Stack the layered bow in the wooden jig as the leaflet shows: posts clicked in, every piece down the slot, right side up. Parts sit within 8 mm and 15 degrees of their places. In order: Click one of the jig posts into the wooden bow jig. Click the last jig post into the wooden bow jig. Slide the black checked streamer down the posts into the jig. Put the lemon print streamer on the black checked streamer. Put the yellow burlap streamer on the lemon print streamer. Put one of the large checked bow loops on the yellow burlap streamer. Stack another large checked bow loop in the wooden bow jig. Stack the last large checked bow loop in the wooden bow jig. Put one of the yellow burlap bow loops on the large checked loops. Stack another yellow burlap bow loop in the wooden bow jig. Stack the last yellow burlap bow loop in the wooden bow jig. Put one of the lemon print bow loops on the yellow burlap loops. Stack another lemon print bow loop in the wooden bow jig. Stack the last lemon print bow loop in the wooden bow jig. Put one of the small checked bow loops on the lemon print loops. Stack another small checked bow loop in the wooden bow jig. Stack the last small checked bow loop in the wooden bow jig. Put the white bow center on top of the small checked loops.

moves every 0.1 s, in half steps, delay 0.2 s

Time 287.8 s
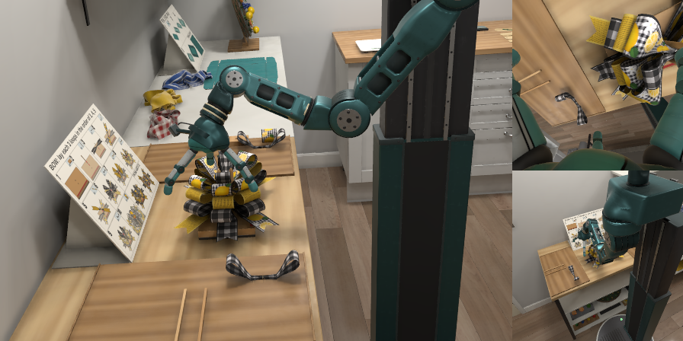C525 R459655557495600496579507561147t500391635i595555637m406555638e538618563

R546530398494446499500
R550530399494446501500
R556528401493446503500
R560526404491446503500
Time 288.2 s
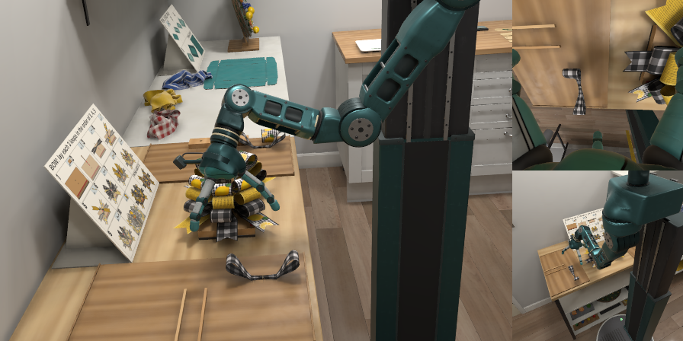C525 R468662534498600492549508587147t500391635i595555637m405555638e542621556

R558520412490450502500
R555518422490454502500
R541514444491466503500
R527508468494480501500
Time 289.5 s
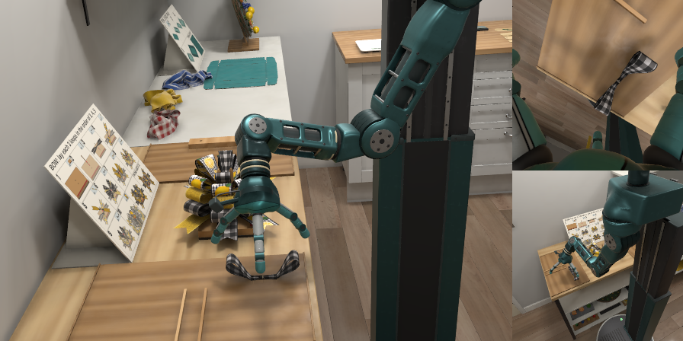C525 R486670508500598482499518598147t500391635i595555637m405555638e550625548

R500540500t500510508i492495505m508495505
R500520500t500513510i489494507m511494507
Rt500512509i490494507m510494507
R500502500t500510507i491495507
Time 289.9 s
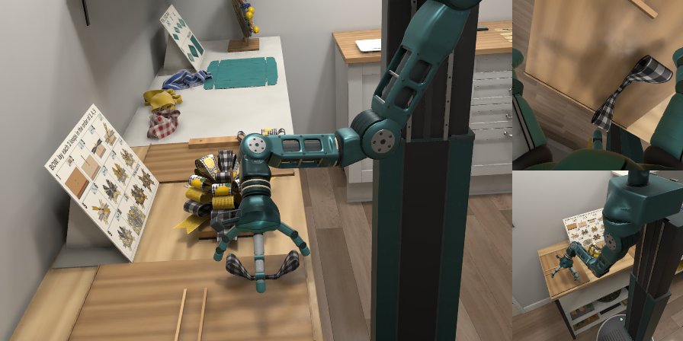C525 R485680507500598482500518598147t500396639i592553639m408553639e550625548

Rt500497498i498499501m502499501
Rt500498497i494497503m506497503
Rt500498497i493496503m508496504
hold
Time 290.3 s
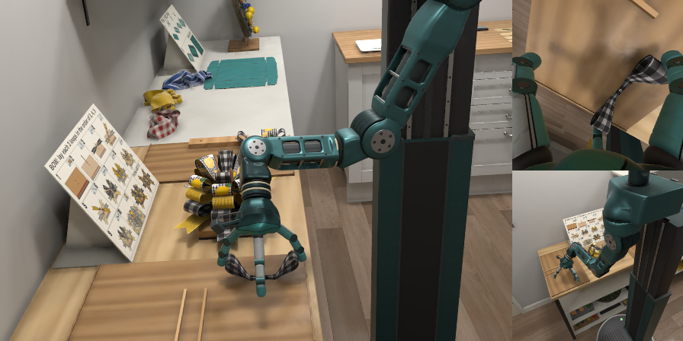C525 R485681508500598482500518598147t500407648i585549644m414549644e550625548

hold
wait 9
R502492498
R502482500
R500464500500502500500
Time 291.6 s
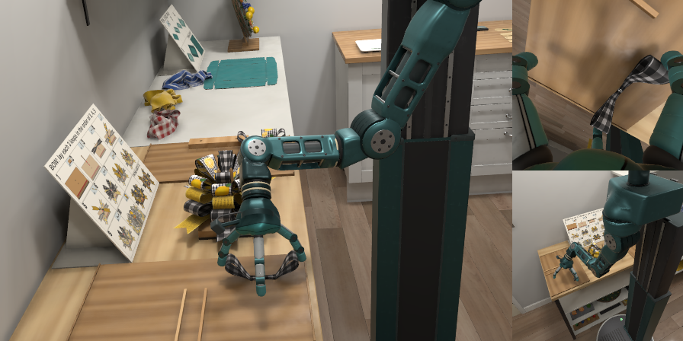C525 R485681507500598483500517598147t500405645i585549644m415549644e550625548

R495452503
R488444512500504500500
R476444527500510500500
R460450546500516500500
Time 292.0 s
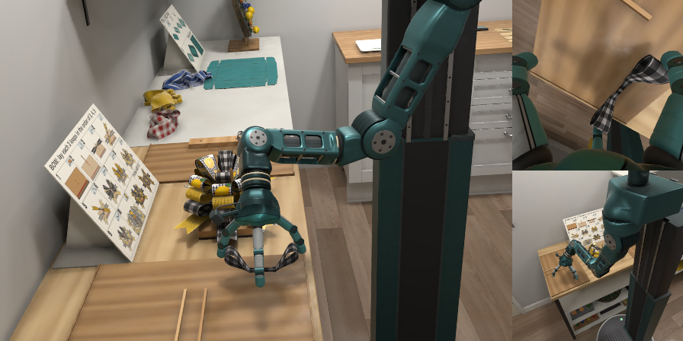C525 R485674508500598483501517598147t500405645i585549644m415549644e550625548

R447458565500522500500
R444462574500526500500
R445460578502526500500
R450458583502526500500
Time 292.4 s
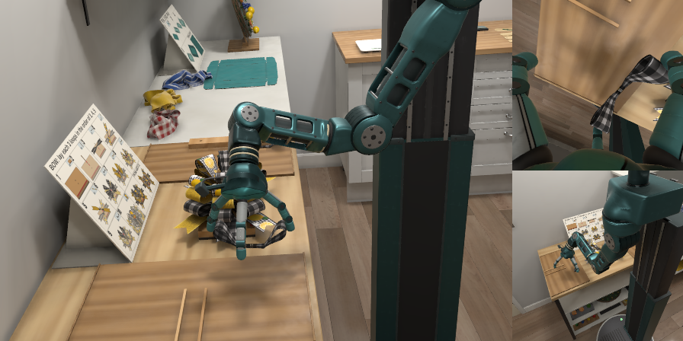C525 R477663517498598483512518598147t500405645i585549644m415549644e545623551

R454460584500526500500
R458460587500526500500
R462458589502524500500
R468458590502524500500
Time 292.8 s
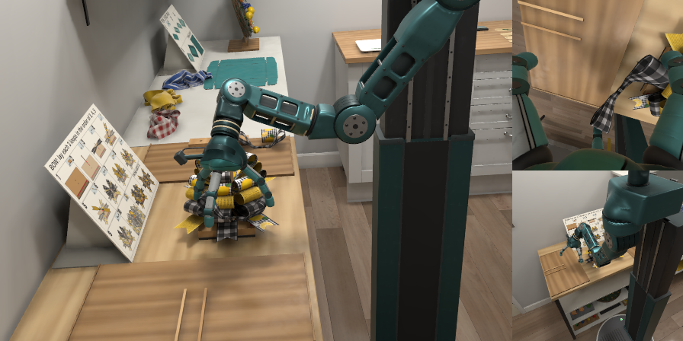C525 R466655534495598483530518594147t500405645i585549644m415549644e539618558

R472458591500526502500
R476458591500526502500
R480458592500526500500
R485460593502524500500
